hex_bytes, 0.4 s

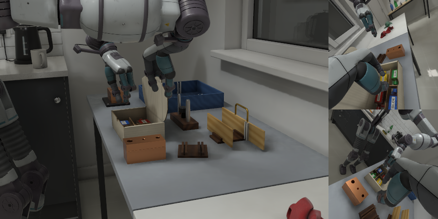R -14 229 1028, 5 98 21, -61 -14 78, 22, tips 21 28 153, 22 87 155, 8 54 93. L -153 307 1246, 10 99 -8, -68 13 72, 9, tips 22 -37 153, 23 -79 155, 9 -55 92. Base. Camera 440, -1 27 96, 100 3 0

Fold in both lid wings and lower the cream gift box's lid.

800800800800800800D108008008008008008008008008007319F8820712850B53ED8800800800800800800800800800800800800
